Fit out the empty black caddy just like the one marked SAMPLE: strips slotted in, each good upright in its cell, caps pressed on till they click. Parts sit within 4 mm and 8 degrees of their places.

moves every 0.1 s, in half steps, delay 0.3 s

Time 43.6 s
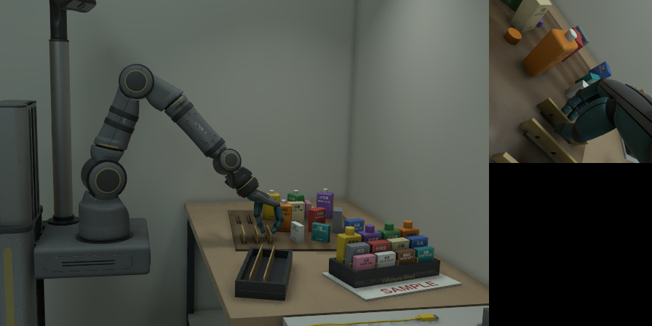C508 R520603641506599492600495508014t513526605i518553605m504552606e432507638

Rt500505500i500495500m500494499
Rt500505500i500495500
Rt500500499i500495500m500500499
Rt500504498i500499499m500499499
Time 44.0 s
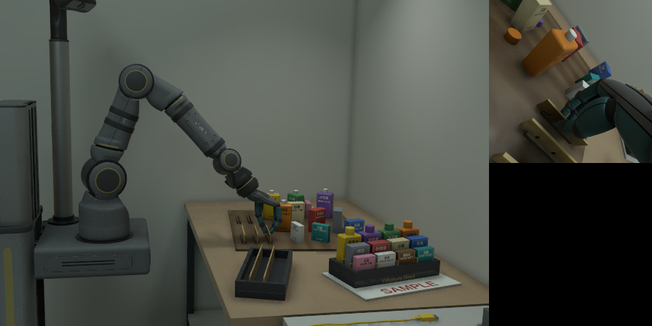C508 R520603641506599492600495508002t513531605i518547605m503545605e432507638

hold
R500494500
R500486500
R500476500
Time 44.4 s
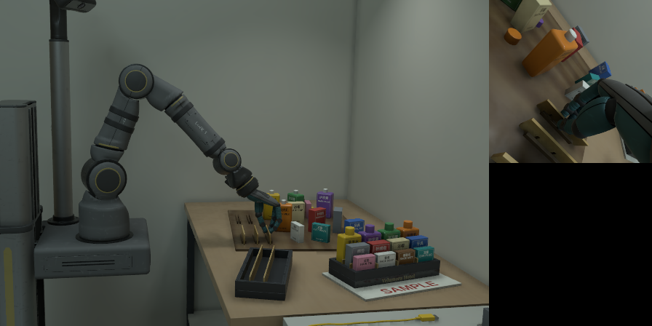C508 R520603641506599492600495508000t513532604i518545605m503545605e432507638

R500470498
R502464500
R502460500
R502470500
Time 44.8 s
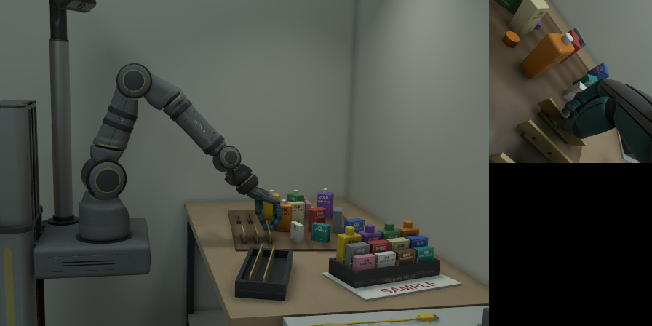C508 R519601641506599492600495508000t513533604i518546605m503545605e431506638

hold
hold
R500498500
hold
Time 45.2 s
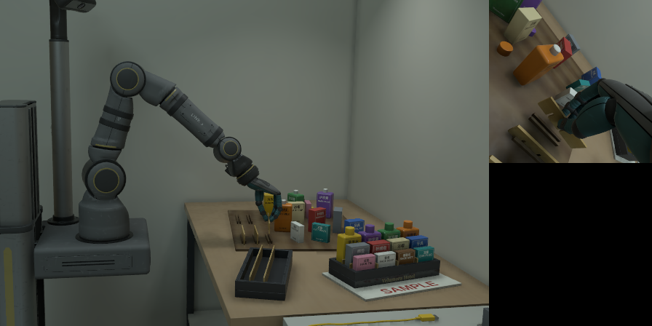C508 R520595641506599492600495508000t513533604i518546605m503545605e427505635

R500496498
R502482488500492500500
R504464475500484502500t500502500m500498499
R506456459498472502500
R507460449498464500500
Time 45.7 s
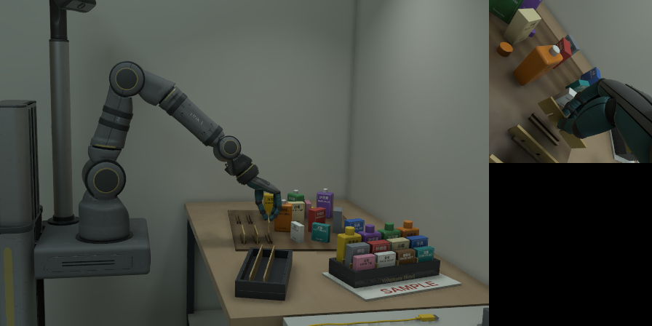C508 R519595641506599492600495508000t513533604i518546605m503545605e427505635

R506470441498458500500
R507476434500454498500
R504480431500452498500e516506469
R504484429500450498500
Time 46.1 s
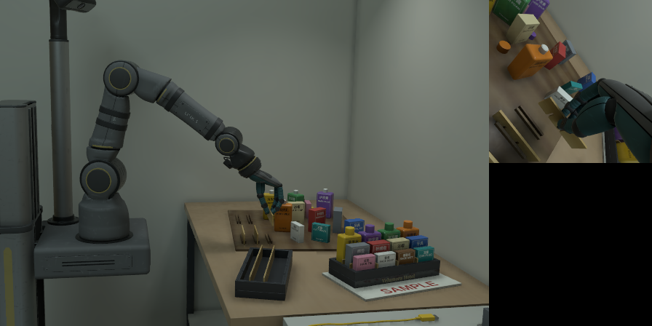C508 R520588633507599492596496527000t513532605i518546605m503545605e424504631

R502488427498452498500
R500492427498452500500
R496494428498452500500
R494496428500452500500
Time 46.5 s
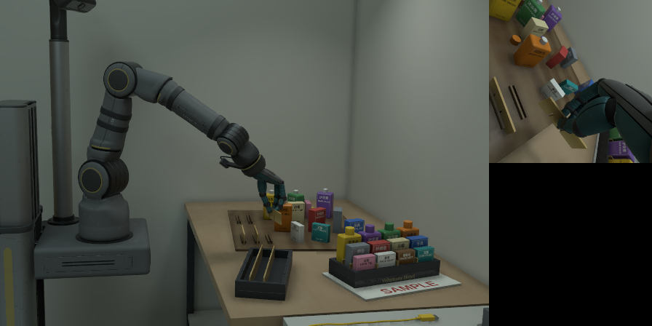C508 R521585623509599494587495550000t513532605i518546605m503545605e426505627

R494498428500452498500
R492502430498452498500
R490504433498452498500
R490504433498452500500
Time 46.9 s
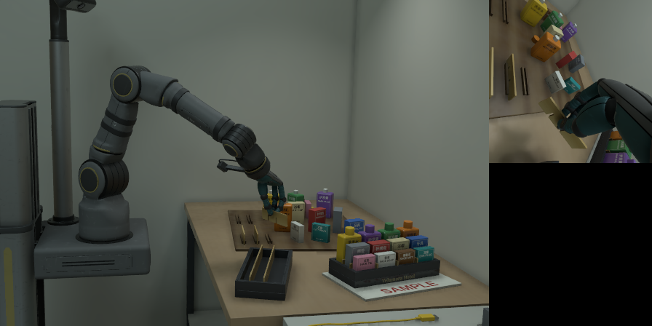C508 R520584609511599496567495575000t513532605i518546605m503545605e434508618

R489506435500454500500
R489510435500454498500
R487514437500454498500
R485520438498452498500
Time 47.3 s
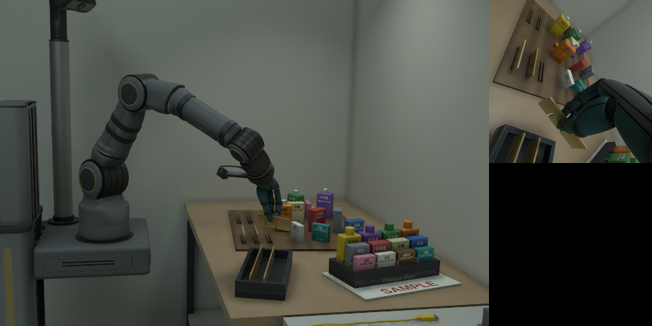C508 R518584598513599499543496590000t513532605i518546605m503545605e440514610

R486528445498456500500
R487538453498462500500
R491534469500474500500
R496522484
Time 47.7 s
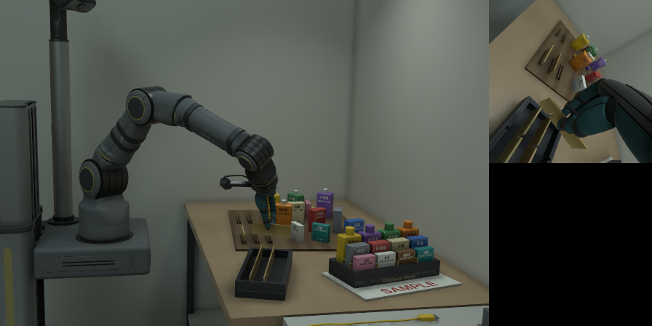C508 R516587587514599502516496599000t513532605i518546605m503545605e446522602

hold
hold
hold
hold
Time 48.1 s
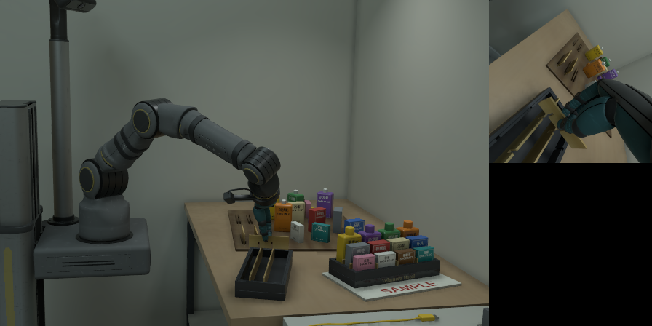C508 R515592583514599504504496600000t513532605i518546605m503545605e449526599

hold
R500498502
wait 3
R502504502492500501500
R502510502484498502500
R505510503484498502500
R502508502
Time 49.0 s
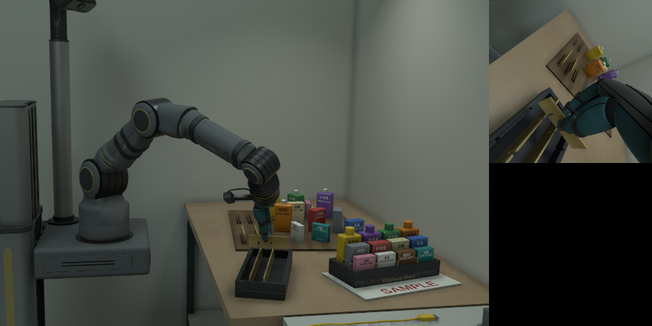C508 R515592583514599503505496600000t513532605i518546605m503545605e449526599

R502508500
R500510500
hold
hold
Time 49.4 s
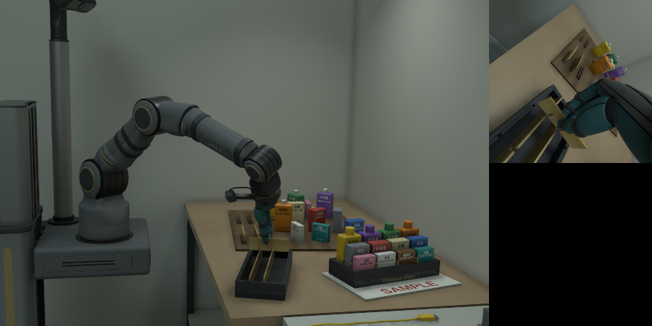C508 R515593583513599496504503600000t513532605i518546605m503545605e449525601

hold
R500500500
hold
hold
R500504500
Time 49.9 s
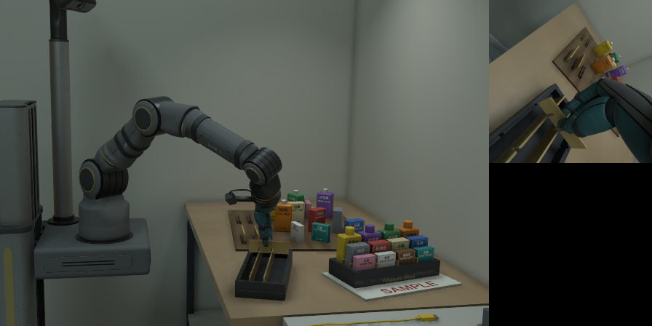C508 R515595583513599496504503600000t513532605i518546605m503545605e449525601

R500506500
R500508500
R500506500
R500506500
R500508500t501503499
hold
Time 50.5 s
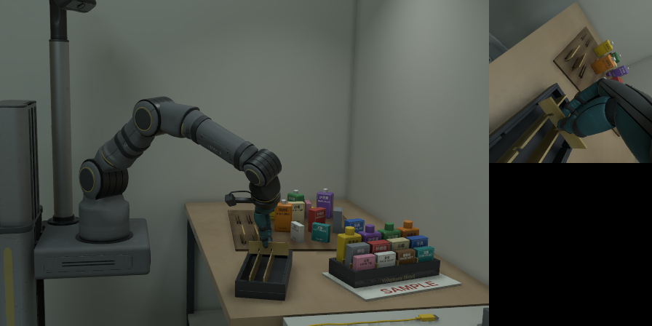C508 R515596583513599496504503600000t513532605i518546605m503545605e449526600

hold
hold
hold
R502502502
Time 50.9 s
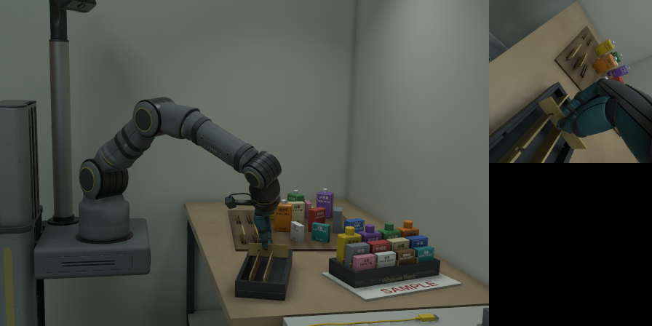C508 R515597583513599496504503600000t513533605i518546605m503545605e449526600

R502504502
R502506502
R502508500
hold
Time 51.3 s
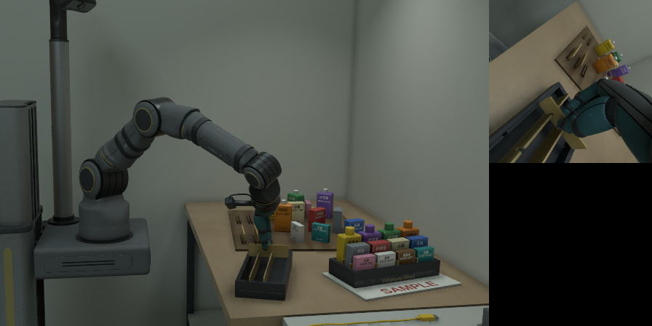C508 R515597583513599496504503600000t513533604i518546605m503545605e449526600

R502506500
hold
hold
R502496500503500504500
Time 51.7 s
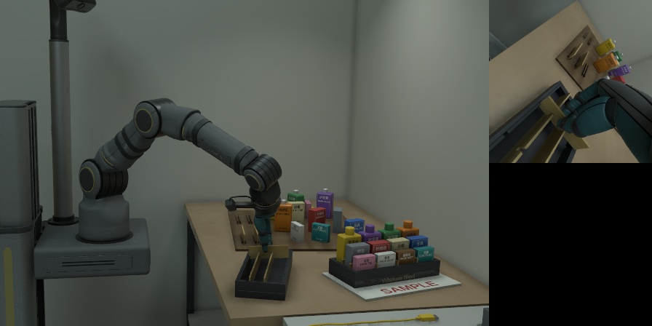C508 R515598583513599496504503600000t514533604i518546605m503545605e450526600

R504490497505500509500
R504488497508500513500t499503499
R504488497508500513500
R502492500507500509500
R502496500
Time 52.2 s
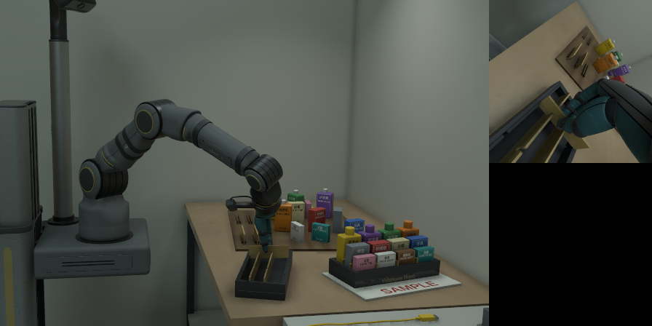C508 R515598583511599497504502600000t514533604i518546605m503545605e451527600

hold
hold
hold
hold
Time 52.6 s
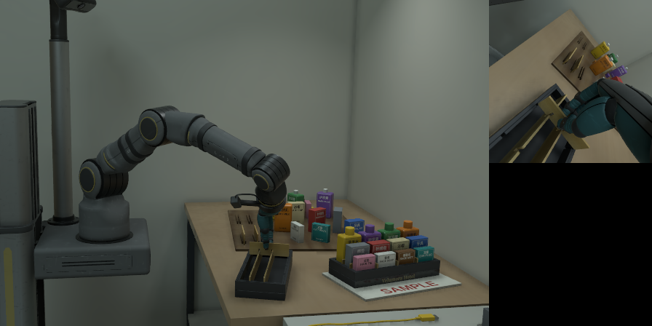C508 R516596583505600502504498600000t513533604i518546605m503545605e453531598

R498500500500498500500
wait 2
R500504500
hold
R500506500
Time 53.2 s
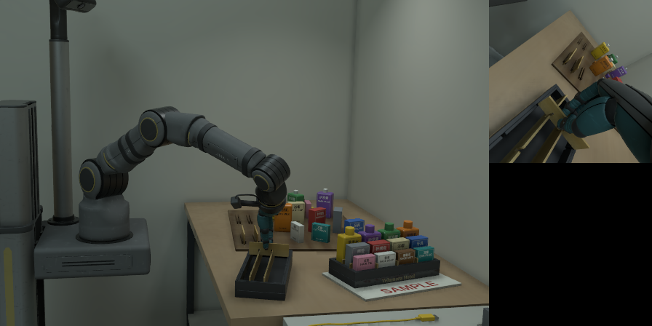C508 R515596583505600502503498600000t513533604i518546605m503545605e453531598

hold
hold
hold
R502500500
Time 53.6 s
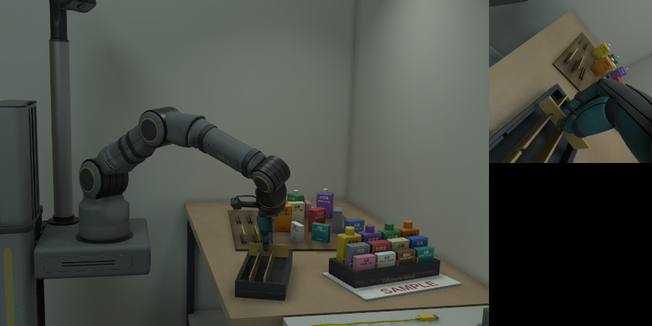C508 R515597583505600502503498600000t513533604i518546605m503545605e453531598

R502502500
R502506500
R502508502
hold
R502504502
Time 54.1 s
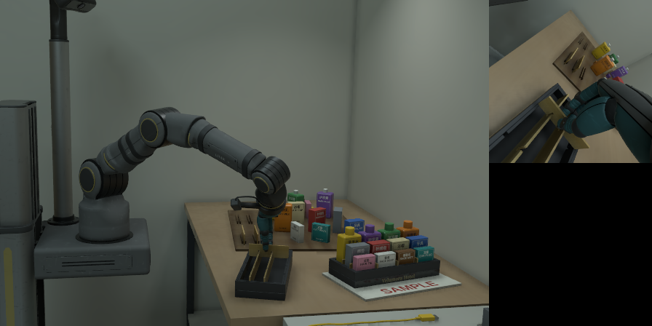C508 R515598583504600502503498600000t513533604i518546605m503545605e453532598

hold
R500500500
hold
Rt499502500i500499500m500499500
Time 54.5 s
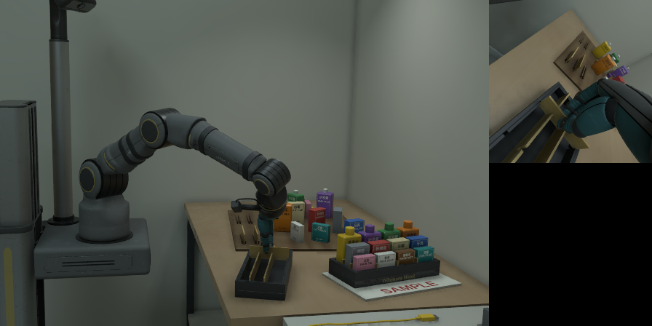C508 R516599583505600502503498600000t513533604i518546605m503545605e453532598

Rt500501500
Rt500499500i500501500m500501500
Rm500502500
Rt500498500i500502500m500503500
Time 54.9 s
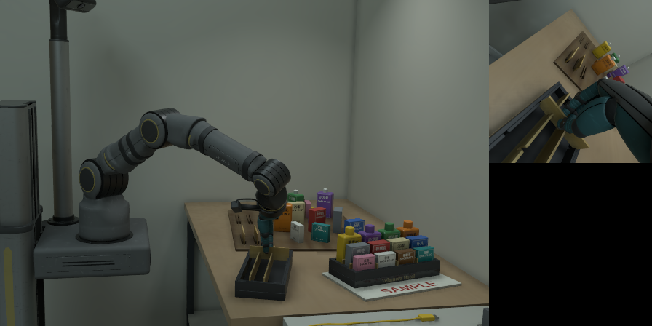C508 R516599583505600502503498600000t513532605i518546605m503545605e453532598

Rt500497500i500503500m500503500
Rt500495500i500506500m500507500
Ri500504500
Rt500497500i500503500
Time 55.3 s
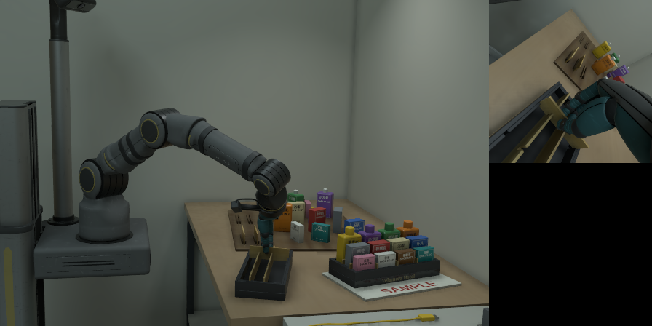C508 R516599583505600502503498600004t513531605i518548605m503547605e453532598

hold
R500498500
R500488500
R500478500
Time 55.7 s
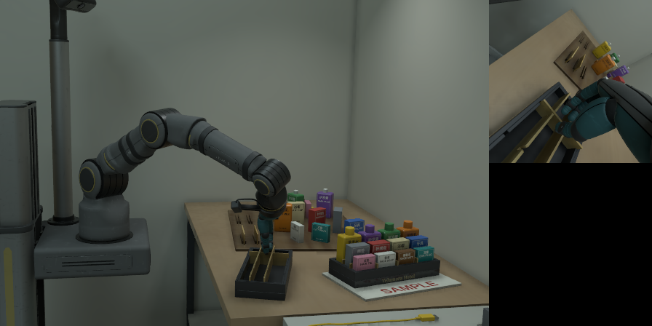C508 R516599583505600502503498600014t513526605i518553605m503553605e453532598

R500478500
hold
hold
hold
hold
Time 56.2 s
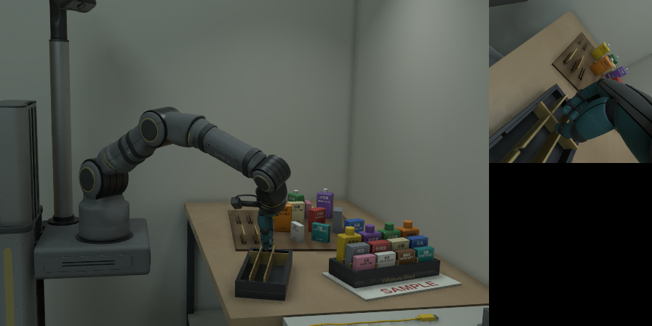C508 R516596583505600502503498600014t513526605i518553605m503553605e453531598

Re508500511
Re518500524
Re525500535
Re530504538
Re530506538
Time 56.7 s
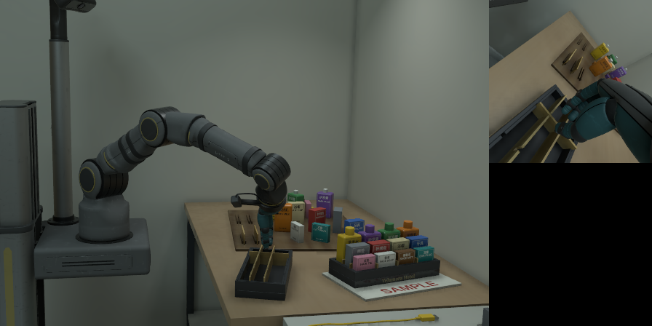C508 R516596583504600502503498600014t513526605i518553605m503553605e454531600

Re530510538
Re530514538
Re530518538
Re529522536
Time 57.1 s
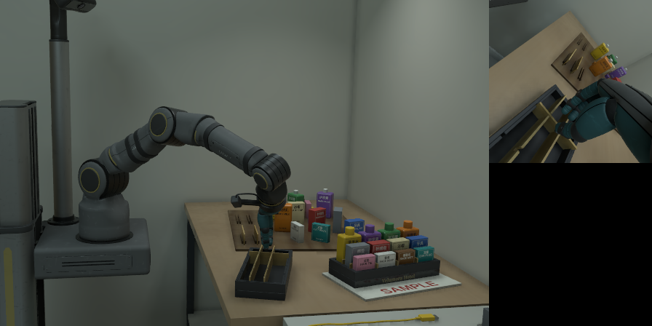C508 R516596583505600502503498600014t513526605i518553605m503553605e459532606

R503498504498502500500e525520537
R504492516500514498500e512498541
R507484531500528498500
R509482545499540496500
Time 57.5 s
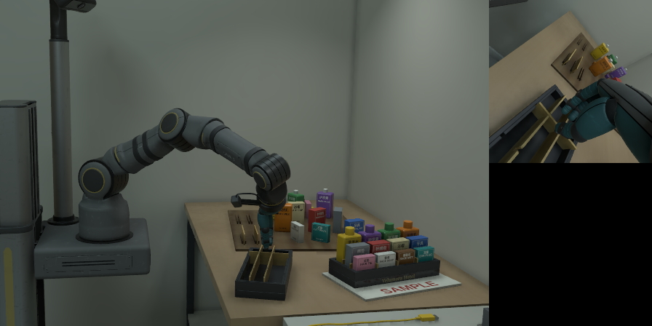C508 R516596583505600502503498600014t513526605i518553605m503553605e463534611

R509484551499544496500
R510490555499546496500
R508492555501546496500
R506496558499546496500
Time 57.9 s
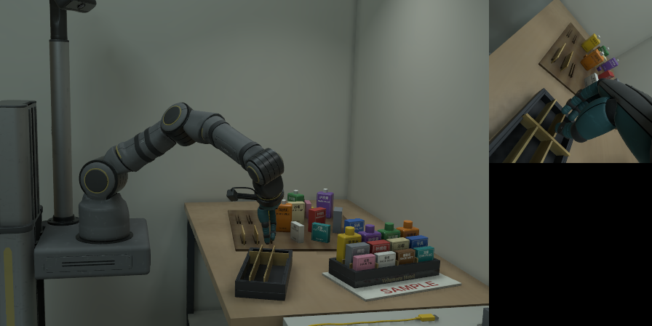C508 R517594588506600500519498598014t513526605i518553605m503553605e463531618

R503496560499546496500
R501498563499546496500e447452556
R501498564499546496500
R499500565497546496500
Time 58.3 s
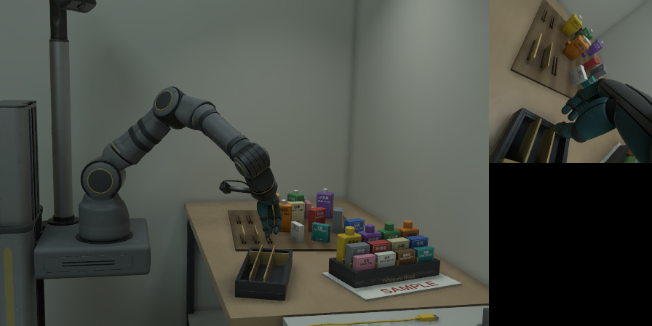C508 R518592599509600498548498588014t513526605i518553605m503553605e455520630

R498500567497546496500
R496500569497546496500
R494502570497546496500
R492504570498546498500
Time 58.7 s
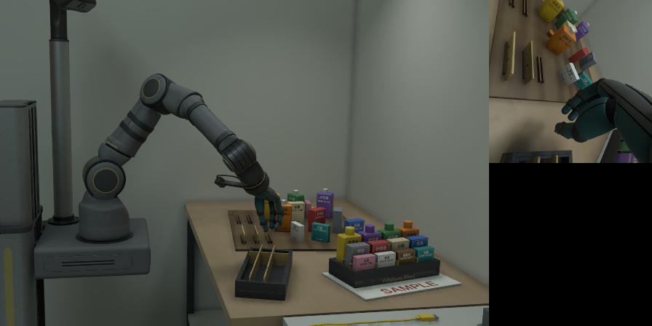C508 R518592609510599495568497574014t513526605i518553605m503553605e447514637

R488504570498546498500
R486506571498546498500
R484508569495546497500e438484491
R482512569496546499500
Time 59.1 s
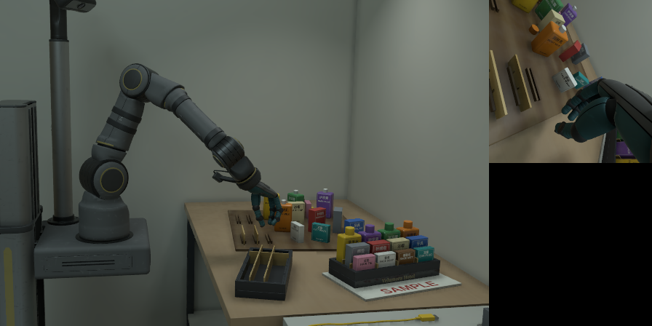C508 R517593621510599491585496552014t513526605i518553605m503553605e434507640

R482514569495544497500
R483518565497542496500
R484520555497536496500
R489516534498524498500
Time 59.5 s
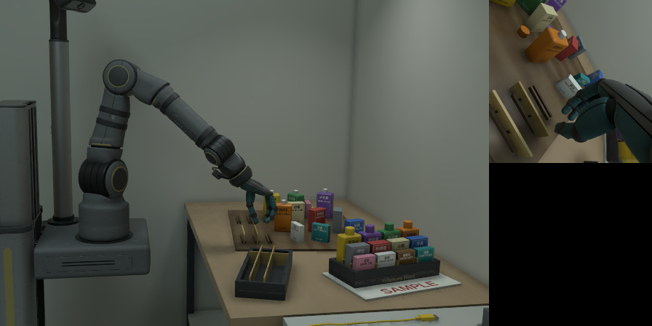C508 R513595634507599486597496524014t513526605i518553605m503553605e422504640

hold
hold
R502500500
hold
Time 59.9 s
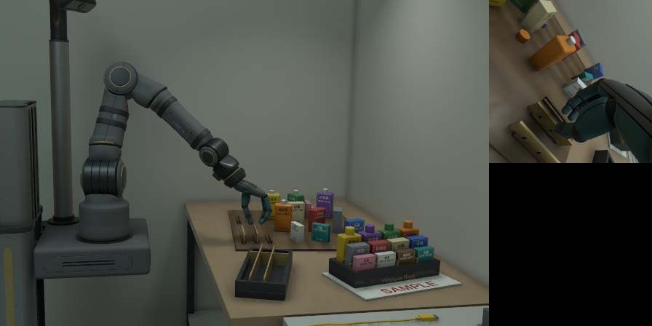C508 R511598641506598483600495508014t513526605i518553605m503553605e419507654

R502502500
R502512500
R502520500502500500500
R502524500
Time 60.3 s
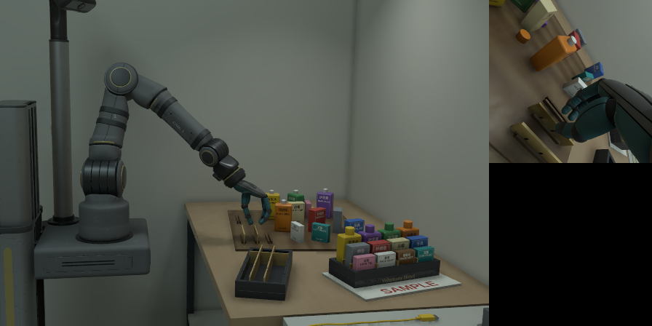C508 R511598641506598483600495508014t513526605i518553605m503553605e419507654

R502520500
R500518498
R500516500
R500512498
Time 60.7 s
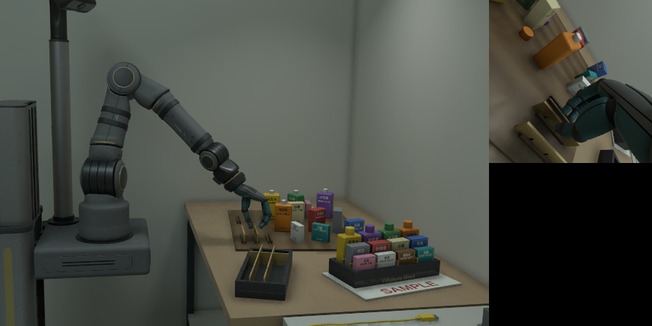C508 R511601641506598483600495508014t513526605i518553605m503553605e422507651

hold
hold
hold
hold
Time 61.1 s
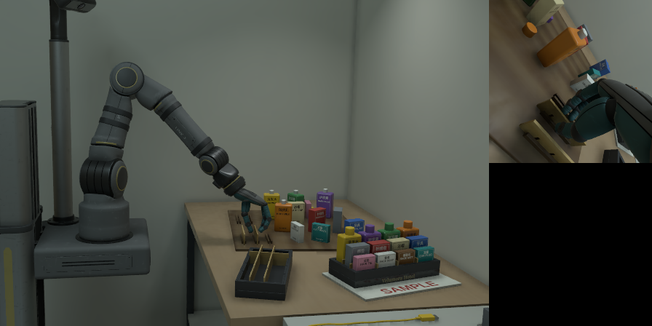C508 R511604641506598484600495508014t513526605i518553605m503553605e424506649

hold
hold
R502500498
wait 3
Rt500501500
Rt500506500i500496500m500495500
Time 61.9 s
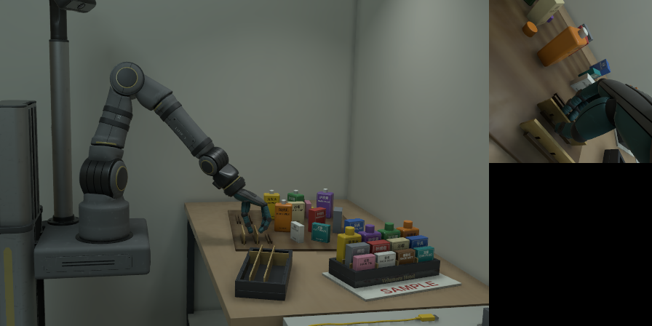C508 R511604641506598484600495508014t513526605i518553605m503553605e424506649

hold
Rt500506500i500496500m500495500
Rt500506500i500495500m500495500
Rt500505500i500495500m500495500
Rt500503500i500495500m500497500
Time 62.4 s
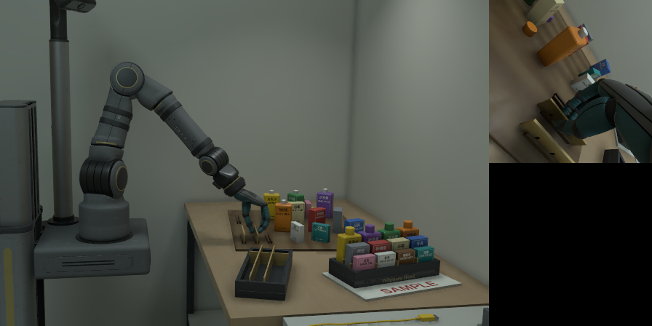C508 R511604641506598484600495508005t513532605i518549605m503548605e424506649

Rt500503499i500497500m500499499
Rt500506498i500499499m500499499
R500498498
R500492498
